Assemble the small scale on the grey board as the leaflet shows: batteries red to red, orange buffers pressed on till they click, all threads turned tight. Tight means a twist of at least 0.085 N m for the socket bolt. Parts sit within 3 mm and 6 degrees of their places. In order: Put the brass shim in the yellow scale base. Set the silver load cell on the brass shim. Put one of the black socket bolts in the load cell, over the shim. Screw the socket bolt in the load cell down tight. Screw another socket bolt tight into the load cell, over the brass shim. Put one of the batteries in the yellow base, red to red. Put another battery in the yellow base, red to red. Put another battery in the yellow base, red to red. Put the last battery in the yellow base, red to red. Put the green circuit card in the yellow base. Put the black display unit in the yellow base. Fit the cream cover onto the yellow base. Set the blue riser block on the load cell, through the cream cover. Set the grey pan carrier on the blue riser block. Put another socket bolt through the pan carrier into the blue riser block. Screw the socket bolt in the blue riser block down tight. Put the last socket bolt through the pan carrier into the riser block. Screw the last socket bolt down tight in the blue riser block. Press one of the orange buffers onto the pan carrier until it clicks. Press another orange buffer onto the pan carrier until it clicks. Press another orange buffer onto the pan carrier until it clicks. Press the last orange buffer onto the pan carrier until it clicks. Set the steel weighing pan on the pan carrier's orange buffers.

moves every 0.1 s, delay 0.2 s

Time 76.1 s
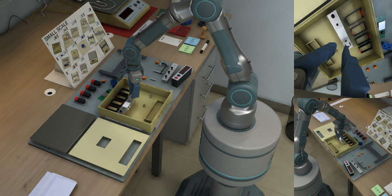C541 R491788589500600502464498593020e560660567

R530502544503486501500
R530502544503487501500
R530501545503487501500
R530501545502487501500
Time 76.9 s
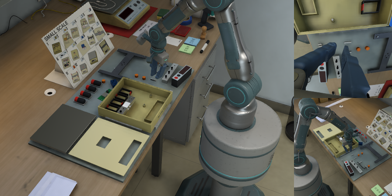C541 R518790629493600506429491569020e574658581

R530501545502486501500
R530501544502486501500
R529503542502487501500
R526506538502489501500
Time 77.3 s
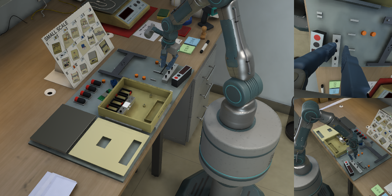C541 R531791648489599505416488553020e579659590

R517514525502493501500
R508518511
R502512502501499500500
hold
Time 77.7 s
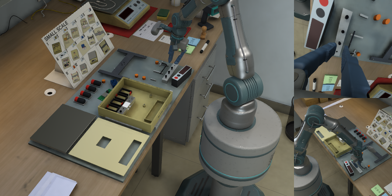C541 R538796659487599505411486543020e580663599

R500499499
hold
hold
hold
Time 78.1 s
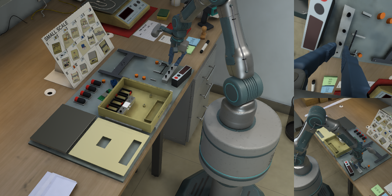C541 R538798660487599506411486542020e579663599

R500498498
R500498497
hold
R500499498
hold
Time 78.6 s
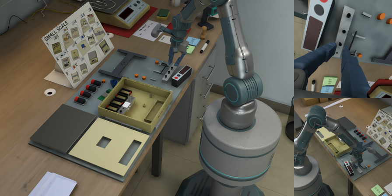C541 R538797659487599506411486543020e579663599

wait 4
R500506499
R500514499
R500517500
R501514499
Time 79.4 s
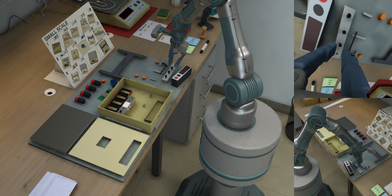C541 R538801659487599506411486543020e578664601

R502508498
R502503498
R502501498
R501501498
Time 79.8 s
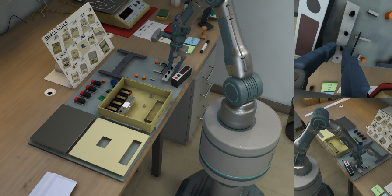C541 R538805659487599506411486543020e577666603

hold
hold
R501500499500500499486
hold
hold
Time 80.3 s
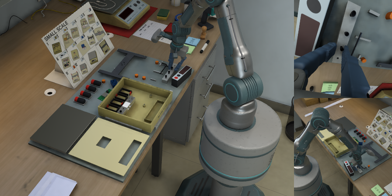C541 R538805659487599506411486542020e577666604

hold
hold
hold
hold
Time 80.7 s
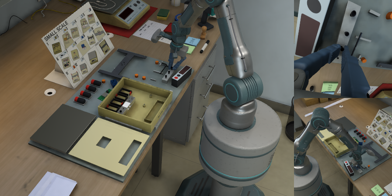C541 R538805659487599506411486542009e577666604

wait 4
R500485499
R500469499
R501453498
R500446496
R493446490
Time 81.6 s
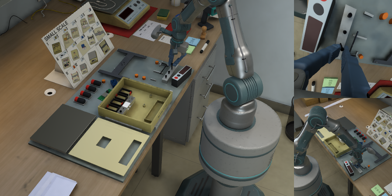C541 R538794659488599506411486543009e581662597

R485453480
R476470467
R470486458
R467498454
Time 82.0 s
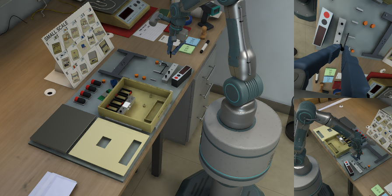C541 R534776653488599507411486543009e585656586

R467502453
R467504453
R467504452
R467504452
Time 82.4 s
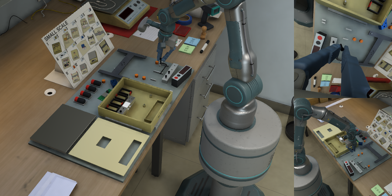C541 R518776632488599507411486543009e582654576

R467504453
R466505453
R466505453
R467504453
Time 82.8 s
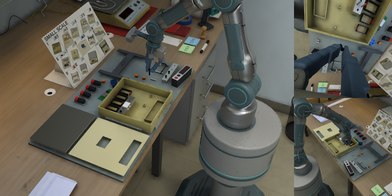C541 R504778612488599507411486543009e577654571

R467504453
R467504453
R467505453
R467506454
